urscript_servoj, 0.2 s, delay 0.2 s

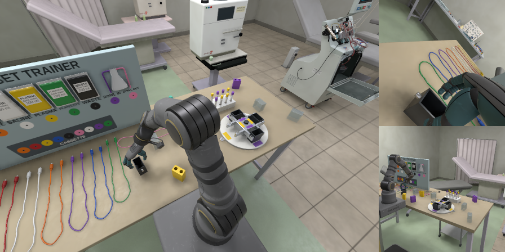R joints -12 21 -1 115 49 54 -121, 392 176 68, 0 0 -100, -14 99 0, 48, tips 13 9 105, 18 69 105, 3 70 105. Torso joints 550. Base. Camera 9 122 672, 58 -30 -75, -46 -89 0
servoj([-0.2095, 0.3681, -0.0138, 2.0040, 0.8570, 0.9359, -2.1064])
rq_move(103)
set_thumb([0.013, 0.009, 0.105])
set_index([0.018, 0.069, 0.105])
set_middle([0.003, 0.070, 0.105])
set_torso([0.550])
set_base([0.000, 0.000, 0.0000])

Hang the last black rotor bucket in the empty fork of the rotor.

servoj([-0.2033, 0.3980, -0.0060, 2.0103, 0.8772, 0.9091, -2.1403])
rq_move(199)
set_thumb([0.013, 0.019, 0.104])
set_index([0.018, 0.058, 0.105])
set_middle([0.003, 0.059, 0.105])
